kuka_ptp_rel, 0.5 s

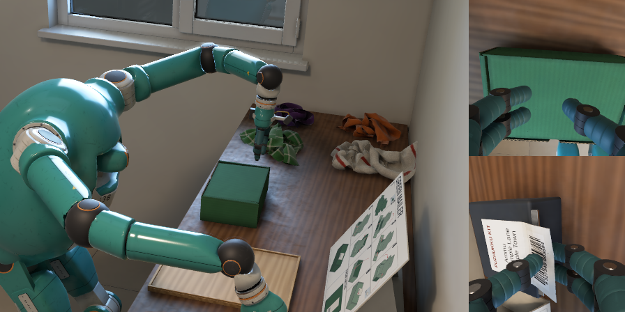R joints 86 70 -59 52 -93 59 2, 715 -490 908, 51 0 -86, -86 0 -51, 3, tips 0 -13 146, 12 7 147, -12 8 147. L joints 109 75 -74 97 -75 95 -40, 506 263 993, -5 -1 -100, 6 -100 1, 29, tips 0 24 146, 12 -22 147, -12 -23 146. Torso joints 424. Base. Camera 777 -1507 1787, -17 89 -41, 97 22 7

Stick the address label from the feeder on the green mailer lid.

R: PTP_REL {A1 1.94, A2 3.52, A3 0.96, A4 4.32, A5 -0.31, A6 1.67, A7 2.03}
R: GRIP(0.0)
R: SET_thumb({thumb_x 0.0, thumb_y 11.6, thumb_z -5.2})
R: SET_index({index_x 0.0, index_y -10.5, index_z -4.4})
R: SET_middle({middle_x 0.0, middle_y -5.3, middle_z -3.9})
L: PTP_REL {A1 0.01, A2 0.03, A3 0.01, A4 0.07, A5 0.01, A6 -0.01, A7 0.05}
L: GRIP(29.7)
